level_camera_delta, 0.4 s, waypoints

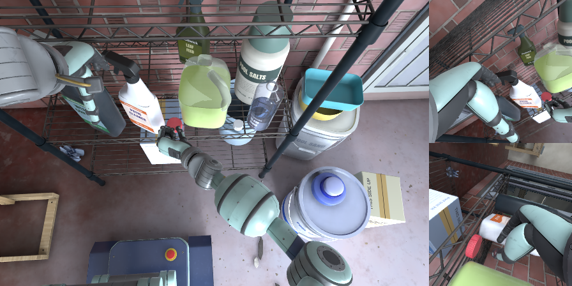R -103 728 349, -4 41 91, -100 0 -4, 6, tips 15 32 124, 16 61 125, 6 44 75, -10 40 66. L -202 416 278, 0 100 0, 6 0 -100, 96, tips 15 12 123, 21 -106 124, 4 -106 125, -13 -107 122. Camera 793, 3 92 39, 100 -4 0

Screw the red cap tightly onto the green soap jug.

R499540530501490500501t500500500i500501500m500500500r500500500 L500500500
